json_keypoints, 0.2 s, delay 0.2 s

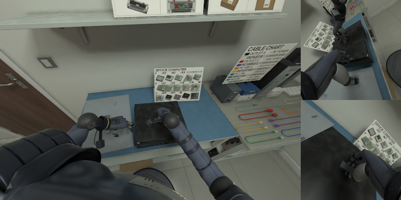R 465 94 129, 8 4 -100, 87 49 8, 18, tips 16 29 124, 24 63 125, 6 62 126, -10 43 56, -22 41 51. L 283 255 167, 0 0 -100, -76 65 0, 64, tips 15 -7 125, 24 -87 126, 7 -86 126, -10 -40 66, -22 -39 60. Base. Camera 123 30 727, 60 24 -76, 37 -93 0
{"right": {"points": [455.6, 89.2, 248.8, 448.0, 84.3, 127.6, 481.2, 103.2, 130.8], "thumb": [15.7, 29.3, 124.3], "index": [24.2, 62.8, 125.3], "middle": [5.7, 62.5, 125.8], "ring": [-10.0, 42.9, 56.1], "little": [-21.9, 41.4, 50.9]}, "left": {"points": [283.0, 254.8, 287.3, 251.5, 282.0, 167.2, 315.5, 227.4, 167.5], "thumb": [15.3, -7.4, 124.8], "index": [23.7, -86.9, 126.1], "middle": [6.5, -86.1, 125.5], "ring": [-9.6, -39.9, 66.1], "little": [-21.6, -39.4, 59.6]}, "base": [0.0, 0.0, 0.000]}

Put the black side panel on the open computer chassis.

{"right": {"points": [452.1, 91.9, 248.6, 451.2, 91.1, 128.0, 471.6, 102.8, 130.1], "thumb": [17.7, 54.1, 115.4], "index": [22.0, 49.3, 120.5], "middle": [5.3, 50.9, 120.5], "ring": [-10.1, 43.1, 56.0], "little": [-21.2, 40.6, 51.6]}, "left": {"points": [282.7, 254.1, 287.6, 251.1, 281.4, 167.5, 315.3, 226.7, 167.7], "thumb": [15.5, -7.7, 124.8], "index": [23.6, -87.4, 126.0], "middle": [6.5, -86.3, 125.5], "ring": [-9.6, -39.8, 66.1], "little": [-21.5, -39.4, 59.7]}}
